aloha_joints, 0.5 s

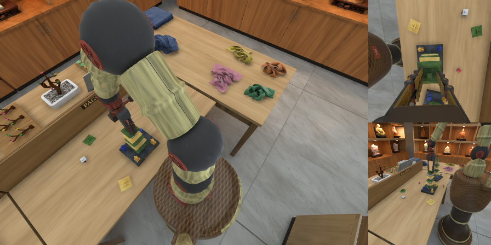R joints 16 2 35 112 0 32 -95, 442 -119 1056, -1 0 -100, 98 -20 -1, 37. Torso joints 358. Base. Camera 6 130 1832, 21 -45 -87, -90 -43 0
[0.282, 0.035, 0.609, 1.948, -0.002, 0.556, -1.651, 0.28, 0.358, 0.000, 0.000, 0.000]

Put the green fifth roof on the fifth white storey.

[0.278, 0.045, 0.615, 1.944, -0.002, 0.545, -1.638, 0.21, 0.358, 0.000, 0.000, 0.000]
